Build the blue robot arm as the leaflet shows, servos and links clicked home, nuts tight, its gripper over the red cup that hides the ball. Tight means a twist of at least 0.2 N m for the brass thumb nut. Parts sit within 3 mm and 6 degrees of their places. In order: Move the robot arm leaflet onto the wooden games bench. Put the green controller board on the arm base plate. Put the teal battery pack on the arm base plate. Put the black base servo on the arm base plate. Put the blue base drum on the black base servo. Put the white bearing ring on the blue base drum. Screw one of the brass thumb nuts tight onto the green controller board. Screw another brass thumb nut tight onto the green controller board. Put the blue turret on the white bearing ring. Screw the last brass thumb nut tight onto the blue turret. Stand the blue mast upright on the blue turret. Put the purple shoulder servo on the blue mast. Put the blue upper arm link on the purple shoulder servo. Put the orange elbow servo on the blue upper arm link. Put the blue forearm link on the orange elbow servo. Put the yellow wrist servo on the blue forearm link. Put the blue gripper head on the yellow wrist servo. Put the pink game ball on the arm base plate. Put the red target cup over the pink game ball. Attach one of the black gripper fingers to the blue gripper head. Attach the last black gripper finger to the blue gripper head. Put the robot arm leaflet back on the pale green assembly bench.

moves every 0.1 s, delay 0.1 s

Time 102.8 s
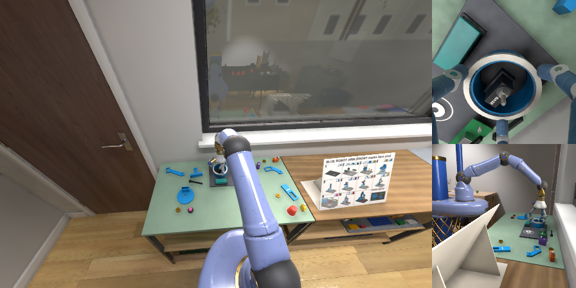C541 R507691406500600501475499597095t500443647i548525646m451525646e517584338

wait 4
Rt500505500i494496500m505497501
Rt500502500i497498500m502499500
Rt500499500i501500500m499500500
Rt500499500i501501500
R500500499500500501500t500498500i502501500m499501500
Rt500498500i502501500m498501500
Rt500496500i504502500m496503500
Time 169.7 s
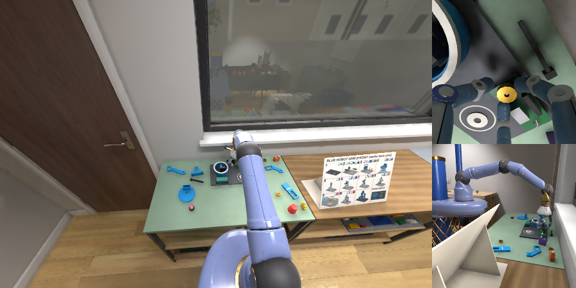C541 R535695418501600499589500545030t500477646i520512646m480511646e530597345

Rt500503499i496498499m504499499
Rt500508495i487492493m514495493
Rt500518488i476486483m525489483
Rt500524485i470483477m531485477
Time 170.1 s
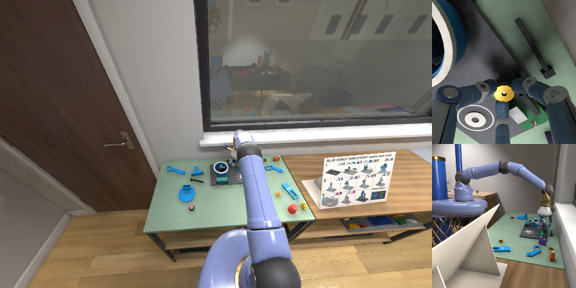C541 R535696418501600499589500545020t500482645i516509646m483506645e531598345

R500499500500501500500m530487479
R500498501500505500500t500522487i472483478
R500498501500510500500
R500498501500513500500
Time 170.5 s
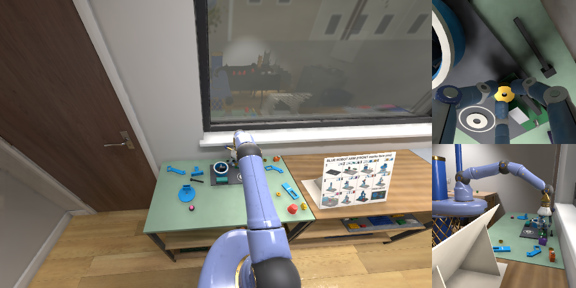C541 R535696418501600499592500540018t500484645i515509645m484506645e530598345

R500498501500514500500
R501498501500515500500
R500500501499497500500i469483477m527484479
hold
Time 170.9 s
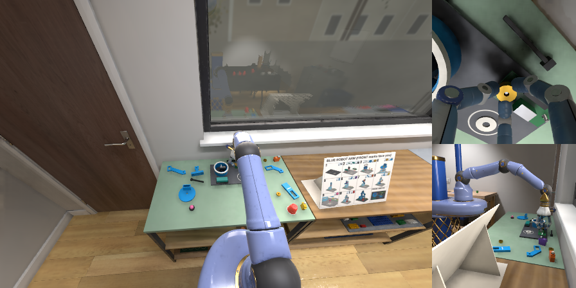C541 R536696418502600502596497526018t500485644i518508645m487509644e529597345

R500500501497498502500i469484478m528485479
hold
Ri471483479m529487479
R501499501500503500500
